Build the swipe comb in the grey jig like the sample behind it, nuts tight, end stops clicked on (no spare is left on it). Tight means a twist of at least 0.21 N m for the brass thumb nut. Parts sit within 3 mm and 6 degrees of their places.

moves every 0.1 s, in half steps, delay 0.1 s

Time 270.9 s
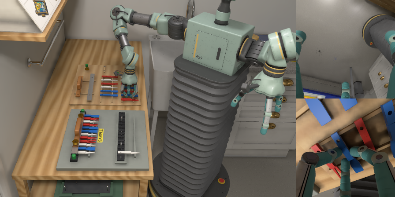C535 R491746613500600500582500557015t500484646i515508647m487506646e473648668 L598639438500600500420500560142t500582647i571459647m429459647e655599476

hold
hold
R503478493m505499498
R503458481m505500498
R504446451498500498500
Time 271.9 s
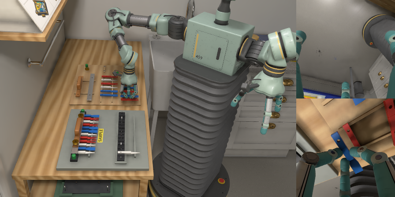C535 R492737595503600500583498556013t500485646i515508647m488505646e467648657 L598639438500600500420500560142t500582647i571459647m429459647e655599476

R510470348501502492500i493495496m505500498
R510470348501502492500
R510472348
R509474346499500492500
R509476345499500492500
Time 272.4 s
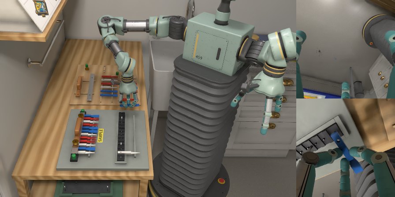C535 R493731566508600501583493556013t500485646i515508647m488505646e460649628 L598639438500600500420500560142t500582647i571459647m429459647e655599476

R507478345499500492500
R507480347499502492500
R507482347
R507484347499502492500t500503499m505501498
R507484347
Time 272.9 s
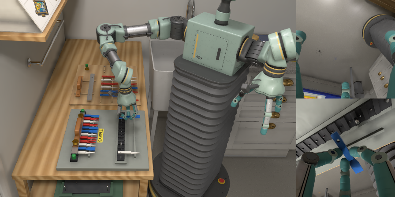C535 R494728536513599501583489555013t500485646i515508647m488505646e461649601 L598639438500600500420500560142t500582647i571459647m429459647e655599476

R508484349501500492500i493496497m504499498
R508484351501500492500
R508490363
R507502381499500494500
R504530414
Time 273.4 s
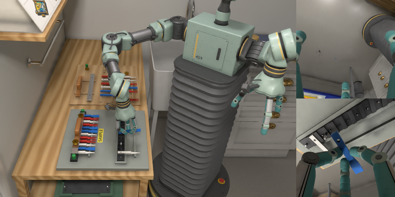C535 R495726507518598502582484555013t500485646i515508647m488505645e470650576 L598639438500600500420500560142t500582647i571459647m429459647e655599476

R503554447
R502568473
R501564492
R500544500
hold
